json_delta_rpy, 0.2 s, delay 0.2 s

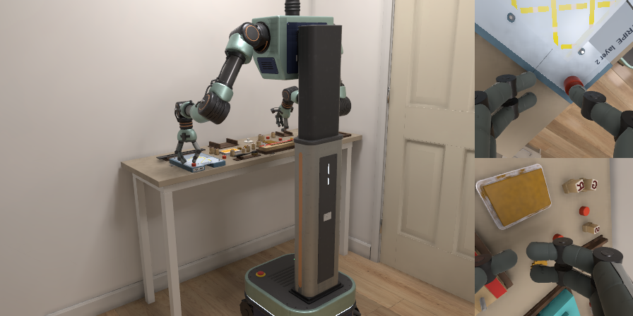R 438 -273 109, 57 -16 -81, 78 -22 59, 12, tips 0 -43 132, 12 -14 124, -12 -14 124. L 323 379 50, -2 -1 -100, -79 -62 2, 32, tips 0 24 143, 12 -26 147, -12 -25 146. Base. Camera -1306 1273 539, 79 -56 -26, -59 -81 -3

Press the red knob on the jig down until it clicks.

{"left": {"grip": 0.30, "thumb": {"thumb_x": 0.0, "thumb_y": 2.5, "thumb_z": 1.9}}}
